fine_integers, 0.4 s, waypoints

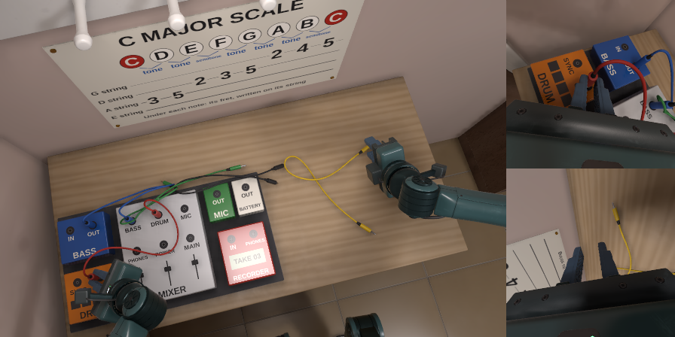R 584 -160 132, 70 1 -71, -71 -13 -70, 26. L 448 487 100, 41 61 -68, 83 -55 1, 12. Base. Camera 347 155 1039, 27 -5 -96, -23 -97 -1
58439,-15978,13200,-18915,16600,-7692,2565,44792,48699,9959,-22729,-12304,-9985,1225,0,0,0

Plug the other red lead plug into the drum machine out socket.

58433,-15982,13200,-18915,16600,-7689,2565,44793,48698,9334,-22731,-12300,-9991,43,0,0,0
